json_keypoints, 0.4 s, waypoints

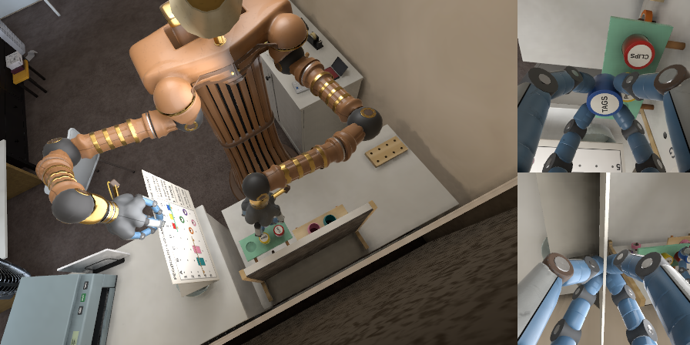R 440 -496 1351, 1 21 -98, 75 65 15, 3, tips 0 -10 178, 12 0 178, 0 12 178, -11 0 178. L 571 -195 1169, 5 -12 -99, 65 76 -6, 36, tips 0 29 178, 27 0 179, 0 -27 179, -29 0 179. Base. Camera 854 -187 2141, -43 7 -90, 48 86 -17
{"right": {"points": [438.8, -522.0, 1468.0, 431.5, -503.8, 1349.0, 448.4, -489.1, 1352.4], "thumb": [0.0, -10.5, 178.3], "index": [12.3, 0.3, 178.1], "middle": [0.3, 11.8, 178.5], "ring": [-11.0, -0.3, 178.1]}, "left": {"points": [565.1, -180.7, 1287.7, 589.6, -173.7, 1167.1, 553.0, -216.5, 1170.3], "thumb": [0.0, 29.0, 178.3], "index": [27.3, 0.2, 178.7], "middle": [0.4, -27.0, 178.8], "ring": [-28.5, 0.2, 178.8]}, "base": [0.0, 0.0, 0.000]}

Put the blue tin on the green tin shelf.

{"right": {"points": [438.7, -522.1, 1468.7, 432.5, -502.9, 1349.9, 447.4, -489.9, 1353.0], "thumb": [1.0, 6.4, 168.2], "index": [-5.7, -10.7, 166.1], "middle": [-9.8, -8.2, 165.5], "ring": [8.0, 6.6, 166.0]}, "left": {"points": [598.6, -263.1, 1270.4, 618.3, -263.4, 1150.2, 587.3, -290.9, 1152.3], "thumb": [0.0, 23.9, 176.2], "index": [18.1, 0.1, 174.7], "middle": [0.2, -18.9, 175.5], "ring": [-19.3, 0.1, 174.9]}, "base": [0.1, 0.0, 0.000]}
